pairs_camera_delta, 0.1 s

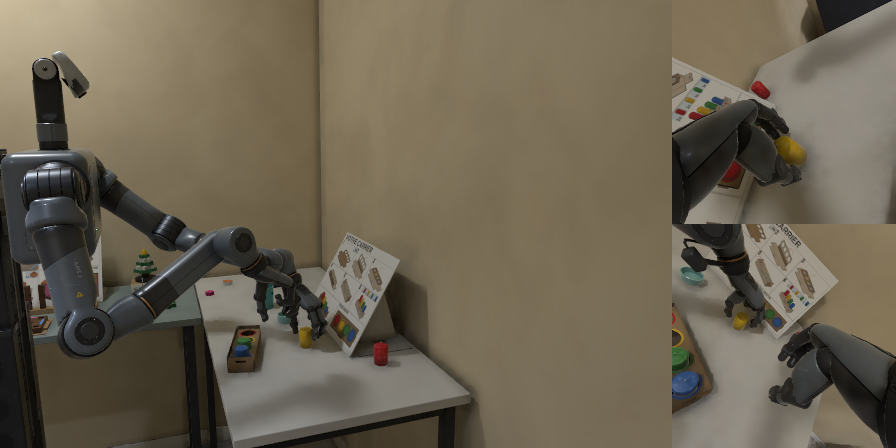R -148 219 1267, 1 98 18, 84 -11 54, 41, tips 16 18 124, 26 75 125, 6 75 124, -13 40 66. L -87 312 1487, 0 98 18, -84 -9 54, 55, tips 17 -11 124, 27 -83 125, 6 -83 125, -13 -40 66. Base. Camera 622, -1 -98 -18

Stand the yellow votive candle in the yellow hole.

R: grip=-1 thumb thumb_x=+0 thumb_y=+0 thumb_z=+0 index index_x=+0 index_y=+0 index_z=+0 middle middle_x=+0 middle_y=+0 middle_z=+0 ring ring_x=+0 ring_y=+0 ring_z=+0 | L: position x=+0 y=+0 z=-1 rotation rx=+0.0 ry=+0.0 rz=-0.1 grip=-1 thumb thumb_x=+0 thumb_y=-2 thumb_z=+0 index index_x=+0 index_y=+1 index_z=+0 middle middle_x=+0 middle_y=+1 middle_z=+0 ring ring_x=+0 ring_y=-1 ring_z=-1 | base forward=+0 left=+0 turn_left=+0.0
